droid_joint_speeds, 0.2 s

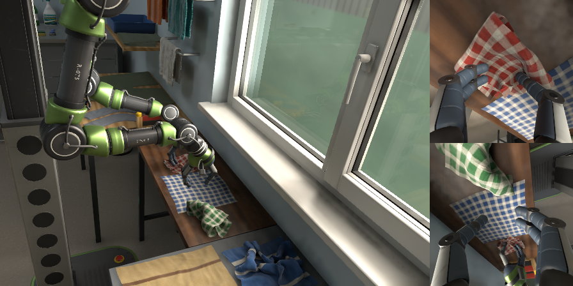R joints -5 -23 113 -6 -49 -155, 386 -184 119, 4 17 -99, -97 25 0, 47, tips 0 -33 146, 12 32 147, -12 31 147. L joints -16 -8 83 29 -43 134, 426 85 18, 0 0 -100, 69 -72 0, 46, tips 0 33 145, 12 -30 146, -12 -31 146. Torso joints 779. Base. Camera -38 -1076 822, 41 77 -48, 90 -42 10

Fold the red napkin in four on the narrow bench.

[0.00, 0.00, 0.00, 0.00, 0.00, 0.00, 0.62, 0.000, 0.000, 0.000, 0.000, 0.000, 0.000, 0.000, 0.000, 0.000, 0.00, 0.00, 0.00, 0.00, 0.00, 0.00, 0.68, 0.000, -0.047, -0.007, 0.000, 0.037, -0.003, 0.000, 0.037, -0.003, 0.000, 0.000, 0.000, 0.00]
